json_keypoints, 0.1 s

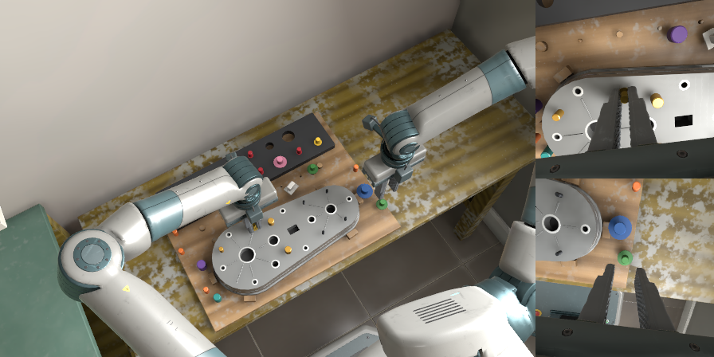R 438 -229 116, 0 0 -100, 0 -100 0, 28. L 538 81 66, 0 0 -100, 0 -100 0, 10. Base. Camera 52 203 1292, 42 -16 -89, -48 -87 -8
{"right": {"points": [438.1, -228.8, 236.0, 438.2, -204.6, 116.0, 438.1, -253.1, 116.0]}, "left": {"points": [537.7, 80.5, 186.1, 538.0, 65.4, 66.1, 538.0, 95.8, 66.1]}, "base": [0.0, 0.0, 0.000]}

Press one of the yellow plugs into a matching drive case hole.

{"right": {"points": [437.9, -228.9, 235.9, 438.1, -204.7, 115.9, 438.0, -253.1, 115.9]}, "left": {"points": [537.7, 80.4, 187.1, 537.8, 70.1, 67.1, 537.8, 90.4, 67.1]}, "base": [-0.1, 0.0, 0.000]}
